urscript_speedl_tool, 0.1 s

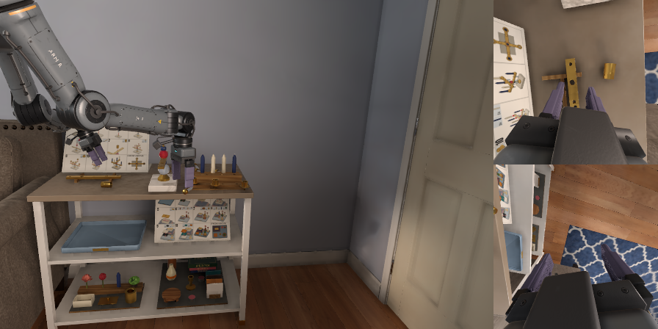R -214 346 1112, 0 100 0, 59 0 -81, 94. L -660 380 1468, 38 91 13, -8 17 -98, 44. Base. Camera 1225, 1 24 97, 100 -5 0

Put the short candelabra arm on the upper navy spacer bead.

speedl(in_tool([0.000, 0.000, 0.000, 0.00, 0.00, 0.00]), a=5) # right
rq_move(0) # right
speedl(in_tool([-0.164, -0.006, 0.012, -0.09, 0.16, -0.79]), a=5) # left
rq_move(136) # left
set_base([0.000, 0.000, 0.00])
